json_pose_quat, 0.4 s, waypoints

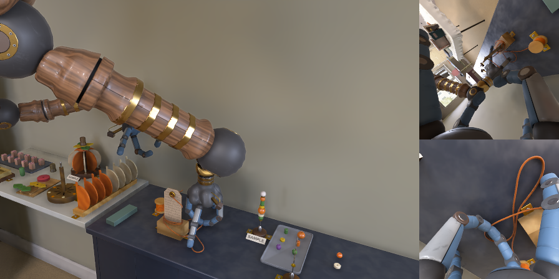R 690 -247 8, 0 3 -100, -24 97 3, 0, tips 0 -8 163, 136 0 165, 0 8 163, -130 0 171. L 652 -51 270, -19 -76 -62, -5 64 -77, 30, tips 0 25 163, 146 0 157, 0 -25 162, -146 0 157. Base. Camera -229 -818 746, 80 49 -35, 53 -85 3
{"right": {"position": [0.690, -0.247, 0.008], "rotation": [0.002, -0.120, 0.993, 0.014], "gripper": 0.000, "thumb": [0.000, -0.008, 0.163], "index": [0.136, 0.000, 0.165], "middle": [0.000, 0.008, 0.163], "ring": [-0.130, 0.000, 0.171]}, "left": {"position": [0.652, -0.051, 0.270], "rotation": [0.097, -0.016, -0.901, 0.423], "gripper": 0.030, "thumb": [0.000, 0.025, 0.163], "index": [0.146, 0.000, 0.157], "middle": [0.000, -0.025, 0.162], "ring": [-0.146, 0.000, 0.157]}, "base": [0.000, 0.000, 0.000]}

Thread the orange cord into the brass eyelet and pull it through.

{"right": {"position": [0.675, -0.268, 0.052], "rotation": [-0.001, -0.120, 0.993, 0.021], "thumb": [0.000, -0.002, 0.159], "index": [0.122, 0.000, 0.174], "middle": [0.000, -0.002, 0.156], "ring": [-0.130, 0.000, 0.170]}}
